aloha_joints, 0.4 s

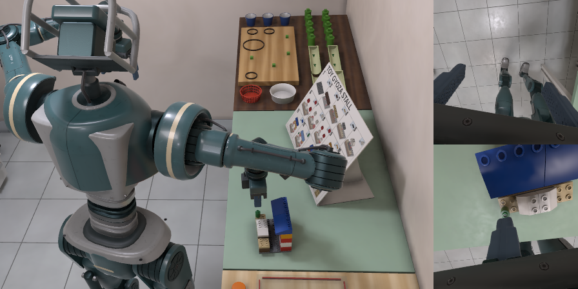R joints 51 82 -92 132 -124 66 125, 257 -316 96, 0 -1 -100, -91 -40 0, 0. L joints 101 51 -89 109 100 -97 59, 428 213 353, 0 0 -100, 0 -100 0, 110. Torso joints 506. Base. Camera -752 -669 1257, 69 32 -65, 38 -92 -6
[1.762, 0.889, -1.548, 1.900, 1.743, -1.693, 1.023, 1.00, 0.891, 1.423, -1.601, 2.305, -2.164, 1.150, 2.173, 0.00, 0.506, 0.000, 0.000, 0.000]

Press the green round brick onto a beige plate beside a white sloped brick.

[1.762, 0.889, -1.548, 1.901, 1.743, -1.692, 1.023, 1.00, 0.921, 1.457, -1.566, 2.353, -2.109, 1.195, 2.157, 0.00, 0.506, 0.000, 0.000, 0.000]
